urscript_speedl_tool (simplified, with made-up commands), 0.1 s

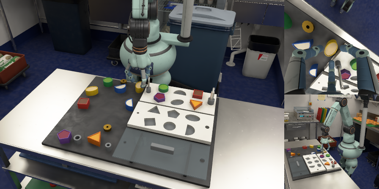R -8 649 944, 0 100 1, 97 0 -24, 51, tips 0 -33 147, 29 17 147, -29 17 146. Base. Camera 711, 0 61 79, 100 0 0

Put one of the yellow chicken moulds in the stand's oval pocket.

speedl(in_tool([-0.005, 0.008, 0.082, 0.00, 0.00, 0.00]), a=5)
rq_move(163)
set_thumb([0.000, 0.000, 0.000])
set_index([0.000, 0.000, 0.000])
set_middle([0.000, 0.000, 0.000])
set_base([0.000, 0.000, 0.00])
